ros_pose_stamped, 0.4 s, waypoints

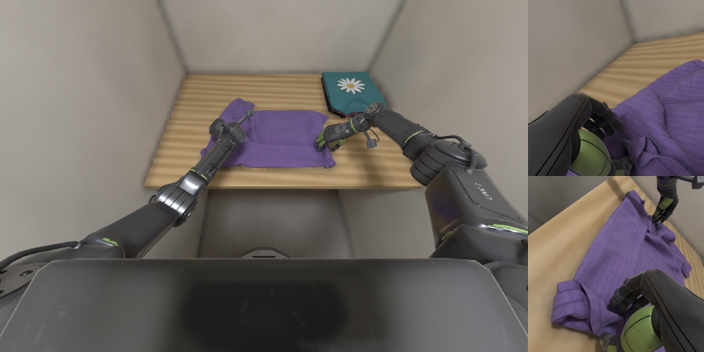R 579 -278 37, 9 0 -100, 8 100 0, 37, tips 15 21 124, 21 73 125, 4 73 125, -13 73 122, -28 76 109. L 663 172 46, 38 0 -92, -60 -76 -25, 38, tips 15 -20 124, 21 -73 125, 4 -73 125, -13 -74 121, -28 -76 109. Base. Head 0 60. Camera 92 -2 646, 50 0 -87, 0 -100 0
right_pose: {position: {x: 0.5789, y: -0.2781, z: 0.0367}, orientation: {x: 0.038, y: 0.998, z: 0.000, w: 0.046}}
right_gripper: {position: 0.0373}
right_thumb: {thumb_x: 0.0148, thumb_y: 0.0207, thumb_z: 0.1242}
right_index: {index_x: 0.0213, index_y: 0.0730, index_z: 0.1252}
right_middle: {middle_x: 0.0040, middle_y: 0.0730, middle_z: 0.1255}
right_ring: {ring_x: -0.0126, ring_y: 0.0734, ring_z: 0.1217}
right_little: {little_x: -0.0280, little_y: 0.0755, little_z: 0.1093}
left_pose: {position: {x: 0.6635, y: 0.1717, z: 0.0457}, orientation: {x: -0.921, y: 0.337, z: -0.182, w: 0.068}}
left_gripper: {position: 0.0379}
left_thumb: {thumb_x: 0.0147, thumb_y: -0.0204, thumb_z: 0.1243}
left_index: {index_x: 0.0208, index_y: -0.0733, index_z: 0.1252}
left_middle: {middle_x: 0.0039, middle_y: -0.0732, middle_z: 0.1251}
left_ring: {ring_x: -0.0125, ring_y: -0.0738, ring_z: 0.1214}
left_little: {little_x: -0.0278, little_y: -0.0756, little_z: 0.1092}
base: {forward: 0.0000, left: 0.0000, turn_left: 0.000}
head: {pan: -0.001, tilt: 1.046}

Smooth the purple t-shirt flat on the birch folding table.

right_pose: {position: {x: 0.5712, y: -0.2948, z: 0.1342}, orientation: {x: 0.158, y: 0.987, z: -0.001, w: 0.027}}
right_gripper: {position: 0.0417}
right_thumb: {thumb_x: 0.0150, thumb_y: 0.0184, thumb_z: 0.1242}
right_index: {index_x: 0.0213, index_y: 0.0745, index_z: 0.1251}
right_middle: {middle_x: 0.0040, middle_y: 0.0752, middle_z: 0.1255}
right_ring: {ring_x: -0.0126, ring_y: 0.0756, ring_z: 0.1217}
right_little: {little_x: -0.0280, little_y: 0.0771, little_z: 0.1094}
left_pose: {position: {x: 0.6223, y: 0.1930, z: 0.1468}, orientation: {x: -0.862, y: 0.478, z: -0.149, w: 0.079}}
left_gripper: {position: 0.0419}
left_thumb: {thumb_x: 0.0147, thumb_y: -0.0189, thumb_z: 0.1243}
left_index: {index_x: 0.0209, index_y: -0.0752, index_z: 0.1252}
left_middle: {middle_x: 0.0039, middle_y: -0.0754, middle_z: 0.1251}
left_ring: {ring_x: -0.0125, ring_y: -0.0753, ring_z: 0.1214}
left_little: {little_x: -0.0278, little_y: -0.0772, little_z: 0.1092}
head: {pan: -0.003, tilt: 1.045}
